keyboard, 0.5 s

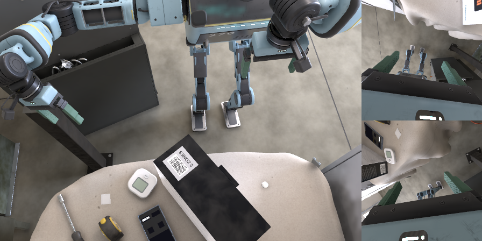R -372 780 362, 40 88 -26, -86 46 23, 110. L 194 626 418, 0 100 0, -99 0 -10, 110. Camera 919, -4 91 41, 100 4 0

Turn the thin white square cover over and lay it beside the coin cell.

R> d42 f25 s57 k1 q4 l4
